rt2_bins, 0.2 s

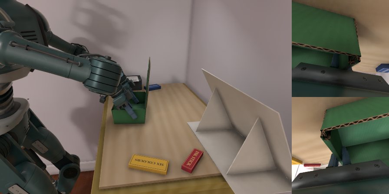R 467 -32 838, 52 -15 -84, 27 96 -1, 12. L 522 170 819, 54 -15 -83, 27 96 1, 9. Base. Camera 321 -760 1237, 24 89 -39, 96 -27 0

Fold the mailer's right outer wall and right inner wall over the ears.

0 128 128 128 128 128 128 228 128 128 127 128 127 127 241 128 128 128
